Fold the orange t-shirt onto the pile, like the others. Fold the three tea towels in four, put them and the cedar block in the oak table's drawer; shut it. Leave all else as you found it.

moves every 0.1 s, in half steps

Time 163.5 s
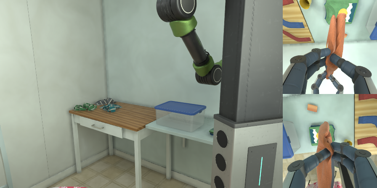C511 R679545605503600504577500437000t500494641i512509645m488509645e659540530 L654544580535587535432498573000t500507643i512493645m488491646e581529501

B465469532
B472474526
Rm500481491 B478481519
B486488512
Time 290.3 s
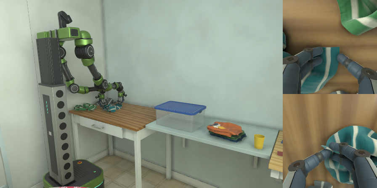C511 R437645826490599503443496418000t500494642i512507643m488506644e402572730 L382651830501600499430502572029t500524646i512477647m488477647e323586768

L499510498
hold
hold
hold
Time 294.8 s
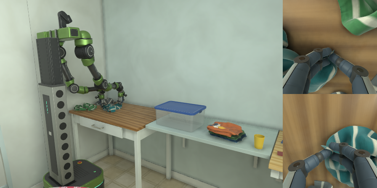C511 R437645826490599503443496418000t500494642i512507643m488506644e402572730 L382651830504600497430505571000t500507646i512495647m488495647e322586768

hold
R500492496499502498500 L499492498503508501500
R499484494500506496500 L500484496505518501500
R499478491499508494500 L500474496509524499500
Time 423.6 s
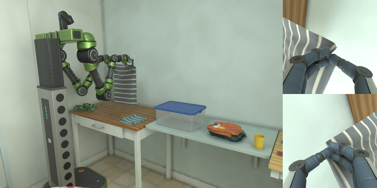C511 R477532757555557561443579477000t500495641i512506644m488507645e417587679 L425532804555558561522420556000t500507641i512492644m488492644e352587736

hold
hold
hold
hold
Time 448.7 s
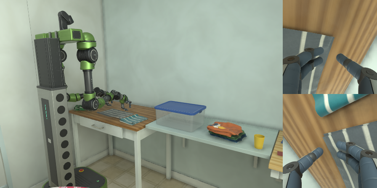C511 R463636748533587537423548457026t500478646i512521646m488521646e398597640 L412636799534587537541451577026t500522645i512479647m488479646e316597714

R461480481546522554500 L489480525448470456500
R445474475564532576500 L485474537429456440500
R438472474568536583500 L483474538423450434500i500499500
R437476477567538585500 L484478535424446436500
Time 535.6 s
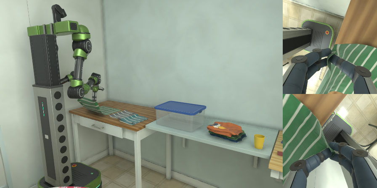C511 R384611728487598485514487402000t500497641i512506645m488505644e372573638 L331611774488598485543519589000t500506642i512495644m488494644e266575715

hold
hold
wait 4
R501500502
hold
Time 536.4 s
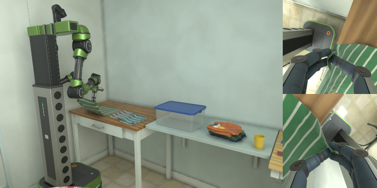C511 R384612727487598485515486402000t500497641i512506645m488505644e372573637 L331612774487598484542520588000t500506642i512495644m488494644e265574714

hold
hold
hold
R510492513503502498500 L511492514503500498500
R521484527508504493500 L522486529508500493500
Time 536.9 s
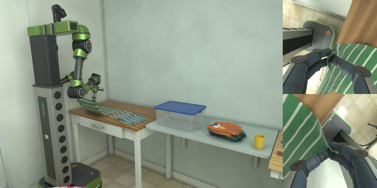C511 R384612728487598485514487402000t500497641i512506645m488505644e372573638 L331612775488598485542519589000t500506642i512495644m488494644e265575715

R531480540510506489500 L532482542511500491500
R537482546512506488500 L534482545513500490500
R538488547512506488500 L536486548513500490500
R538490547512506488500 L536490548513500490500
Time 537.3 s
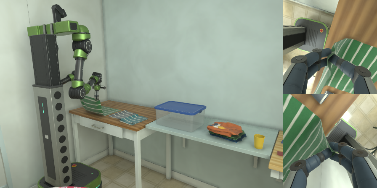C511 R390609736493599492510493401000t500497641i512506645m488505644e373575643 L337609782493599492543510590000t500506642i512495644m488494644e270576717

R537496550512506488500 L539494549513500487500
R538498552513506487500 L540498551513500487500
R539502554515508486500 L540502555515500486500
R540504555517508485500m500486493 L541504557515500486500
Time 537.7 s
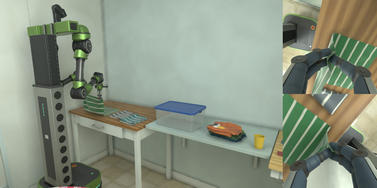C511 R397609745500600499506500400000t500497641i512506645m488505644e374576648 L344609791500600499544501590000t500506642i512495644m488494644e274578721

R540506555517508485500 L540506555517500485500
R539508554518508487500 L538508552517500485500
R537514550516508488500 L535514551518500487500
R535522547516506488500 L533522548516500488500
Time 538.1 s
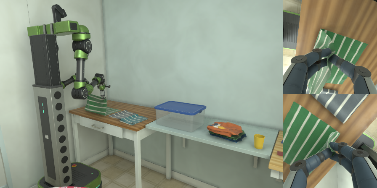C511 R404611754507599508502508400000t500497641i512506645m488505644e375577652 L351611800508599508543489589000t500506642i512495644m488494644e277578723

R534534545516506488500 L532534546514500489500
R533546543516506488500 L531544544513500487500
R532554542514506489500 L530554543515500486500
R528560539514506489500 L528560539515500486500
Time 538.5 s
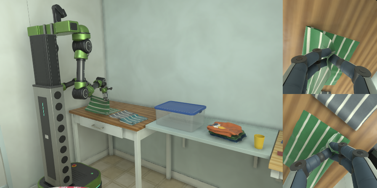C511 R409617761513598515499516401000t500497641i512506645m488505644e375578654 L356617807513598515543481588000t500506642i512495644m488494644e279579724

R527560537514506489500 L527560537515500486500
R526558536516506488500 L526558536513500487500
R526554536514504489500 L525554534513500487500
R525552534513504490500 L525552534514500489500
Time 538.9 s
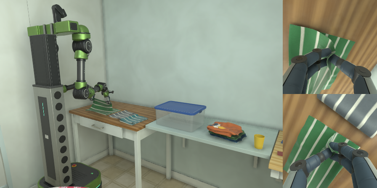C511 R414628769520595523498524403000t500497641i512506645m488505644e376578656 L361628815521595523541470586000t500506642i512495644m488494644e281579725

R524550532511502491500 L524550532513500490500
R524550532511502491500 L524548532513500490500
R523548531511502491500 L523548531513500490500
R522546529511502491500 L520546530512500488500
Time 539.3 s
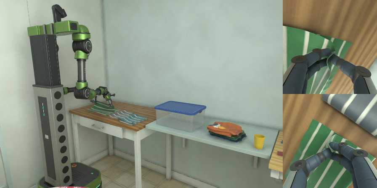C511 R418636774525593529498530405000t500497641i512506645m488505644e377579660 L365636820526592530539462584000t500506642i512495644m488494644e283579728

R520542525509502492500 L519542528512500488500
R519538524509500492500 L517538525513500490500
R517534520508500493500 L517534520511500491500
R515530517506500494500 L516530519508500493500
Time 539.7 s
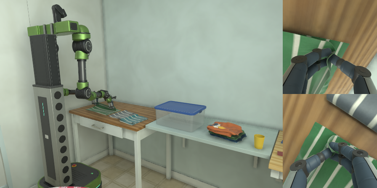C511 R421643779529590533499535406000t500497641i512506645m488505644e378579663 L369643825531588536536454581000t500506642i512495644m488494644e286580731

R514526515507500496500 L512526516506500494500
R510522513505500497500 L511522514
R507516508 L505514509503500498500
L502508503
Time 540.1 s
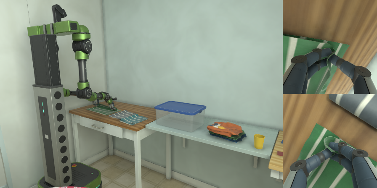C511 R423646781530589535499537407000t500497641i512506645m488505644e379580666 L371646827533587537536452580000t500506642i512495644m488494644e289580733

hold
hold
hold
R500498500 L502498503
R501498502 L508498509
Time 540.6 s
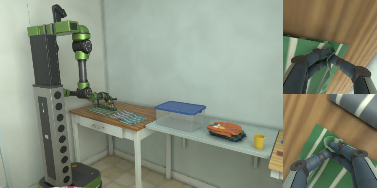C511 R423646781530589535499537407000t500497641i512506645m488505644e379580666 L371647827533587538536452580000t500506642i512495644m488494644e289580733

L511498514
R501500502 L513498518
R501500502 L512498516
L511498514
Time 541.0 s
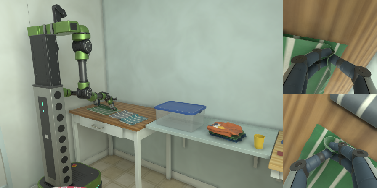C511 R424646781530589535499537407000t500497641i512506645m488505644e379580667 L372647830533587538536452580000t500506642i512495644m488494644e291580736

L508498509
hold
hold
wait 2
R500500500 L499498503
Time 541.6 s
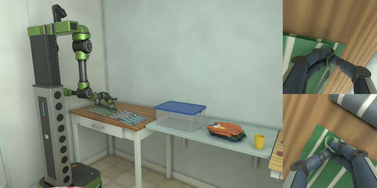C511 R424646782530589535499537407000t500497641i512506645m488505644e379580667 L374647831533587538536452580000t500506642i512495644m488494644e292580737

L501498506
R501498502 L503498510
R501498502m500486493 L503498510m500515493
R501496506t500509496i500489495m500491496 L503496510t500488495i500510496m500510496
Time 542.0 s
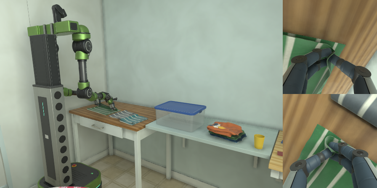C511 R424646782530589535499537407000t500497641i512506645m488505644e380580668 L374647833533587538536452580000t500506642i512495644m488494644e293580738

R501496509t500497502i500500499m500501500 L504494511t500501500i500498500m500499500
R499494510t500487504i500509501m500510502 L504492511t500510503i500491502m500492502
R499494510t500487505 L503492510t500511504i500491502m500491502
R499494510t500482504i500513501m500513501 L501494506t500514503i500487502m500488502
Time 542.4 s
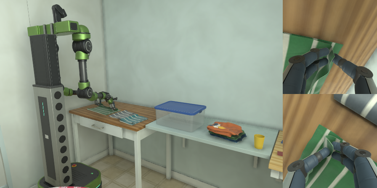C511 R424646784530589535499537407007t500488644i512512646m488512646e380580669 L375646835533587538536452580007t500513644i512488646m488488646e294580739

R500494507t500493502i500506501m500506501 L502494503t500507501i500494501m500494501
R499494505t500494500i500506500m500506500 L502494503t500506500i500494500m500494500
R498494504i500503500m500503500 L502494503
R498486501 L499486503i500497500
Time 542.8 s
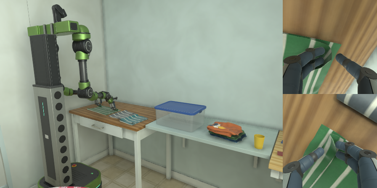C511 R424645785530589535499537407024t500479646i512520646m488520646e380580670 L376645835533587538536452580024t500521645i512481647m488480647e295580740

R496474498 L497474499
R495456496 L495456496
R495446496 L497446495
R498456497 L499456494
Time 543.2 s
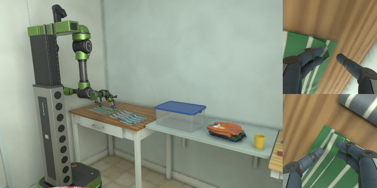C511 R424641785530589535499537407026t500478646i512521647m488521647e380580668 L375641836533587538535452580026t500522646i512479647m488479647e294580738

hold
hold
hold
hold
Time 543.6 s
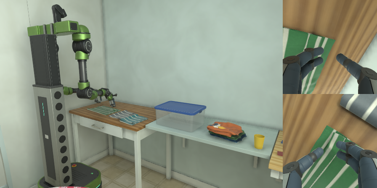C511 R424637785530589535499537407026t500478646i512521647m488521647e380580668 L375637835533587538536452580026t500522646i512479647m488479647e293580738

R500500500 L499500494
R504514502 L499514475
R508530505 L497532453
R503546498 L491550450
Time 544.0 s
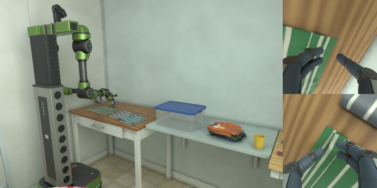C511 R424639785530589535499537407026t500478646i512521647m488521647e380580669 L375638832533587538535452580026t500522646i512479647m488479647e292580736

R494552490 L487556459
R492548486 L489548478
R496536493 L495536491
R507522508 L506522506
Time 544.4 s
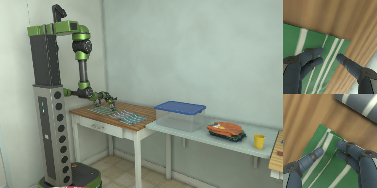C511 R424647784530589535499537407026t500478646i512521647m488521647e380580669 L374647827533587538535452580026t500522646i512479647m488479647e290580735

R516510519 L515512517
R522504524 L523504526
R524500528 L526500529
R524498528 L525498530
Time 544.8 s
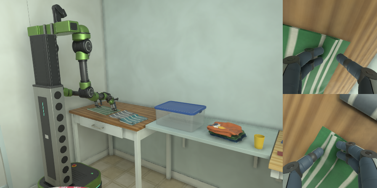C511 R427648788530589535499537407026t500478646i512521647m488521647e382580674 L377648831533587538536452580026t500522646i512479647m488479647e294580738

R524498528 L524496528
R524496528 L524496528
R525496530 L524496528
R526496529 L526496529
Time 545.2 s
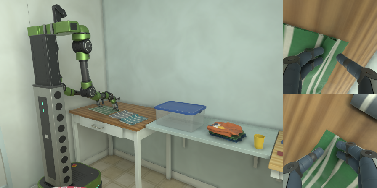C511 R431648793530589535499537407026t500478646i512521647m488521647e384580679 L381648836533587538535452580026t500522646i512479647m488479647e299579743

R526498529 L525496530
R526496529 L525496530
R524494528 L524494528
R523488526 L524490528
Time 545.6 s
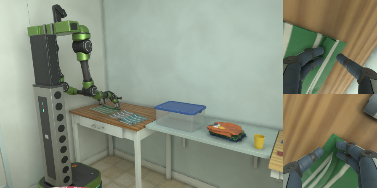C511 R435648798530589535499537407026t500478646i512521647m488521647e387579685 L385648841533587538536452580026t500522646i512479647m488479647e303578748

R522482524 L522482524
R517464520 L517464520
R512448512 L512446512
R502432503 L504430502
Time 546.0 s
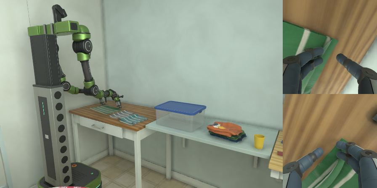C511 R438643801530589535499537407026t500478646i512521647m488521647e388578688 L389643845533587538535452580026t500522646i512479647m488479647e306577751

R497428495 L497428495
R494446494 L496448493
L497472495
hold
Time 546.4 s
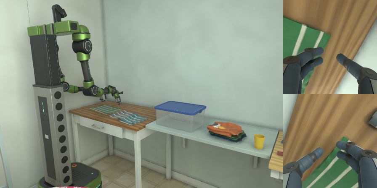C511 R438634801530589535499537407026t500478646i512521647m488521647e387579686 L388634844533587538536452580026t500522646i512479647m488479647e304578749

hold
hold
R499498498
hold
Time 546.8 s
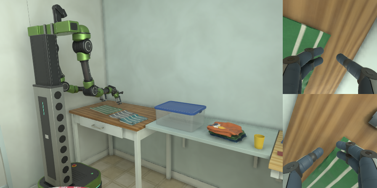C511 R438634801530589535499537407026t500478646i512521647m488521647e387579686 L389634844533587538536452580026t500522646i512479647m488479647e304578749

hold
R498496497 L498496497
hold
hold
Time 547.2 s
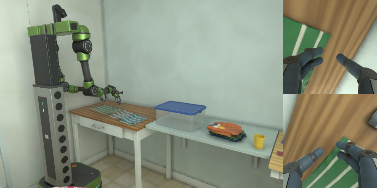C511 R438634801530589535499537407026t500478646i512521647m488521647e387579686 L388634844533587538535452580026t500522646i512479647m488479647e304578748

hold
R483494482498496501500 L498492501478484478500
R466488467495492503500 L499488503454468458500
R452484454491488505500 L500484504436454440500
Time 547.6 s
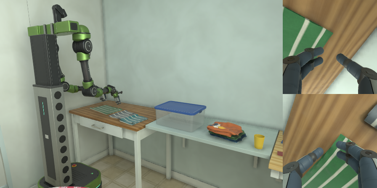C511 R435633798529589535501536407026t500478646i512521647m488521647e386579684 L389633844541587529521460589026t500522646i512479647m488479647e304578749

R448484452491486505500 L501484502430450437500
R446486453490486506500 L502486499430446437500
R446490456490486506500 L503488498429444440500
R446490460490486506500 L504490495430442442500
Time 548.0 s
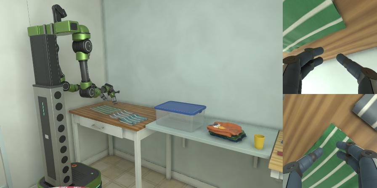C511 R426631790523592531508531405026t500478646i512521647m488521647e383580676 L390631844565575512483499599026t500522646i512479647m488479647e304577752

R445492463490484506500 L504492495432440445500
R443494467490484506500 L503494493433438447500
R444494468491484505500 L505496492434436448500
R443496471490486503500 L507498491434432451500
